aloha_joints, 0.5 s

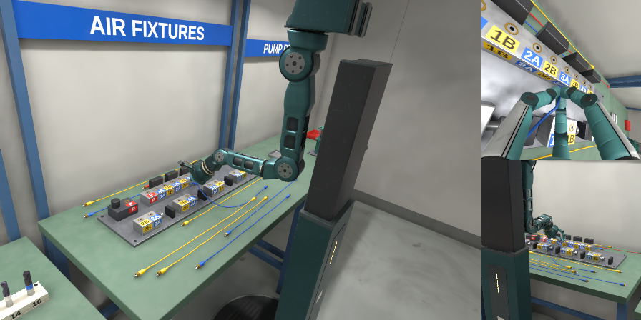R joints -9 -11 99 16 -47 74, 477 11 92, 70 -38 -61, -14 -91 40, 0, tips 0 -9 154, 5 3 154, -8 4 154. Torso joints 832. Base. Camera -325 875 730, 50 -76 -41, -80 -59 12
[-0.150, -0.197, 1.734, 0.274, -0.816, 1.293, 0.00, 0.000, -0.009, 0.154, 0.005, 0.003, 0.154, -0.008, 0.004, 0.154, 0.832, 0.000, 0.000, 0.000]

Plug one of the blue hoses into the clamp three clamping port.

[0.193, -0.129, 2.037, 0.427, -1.359, 1.188, 0.00, 0.000, 0.003, 0.148, -0.006, -0.003, 0.147, 0.005, -0.002, 0.147, 0.832, 0.000, 0.000, 0.000]
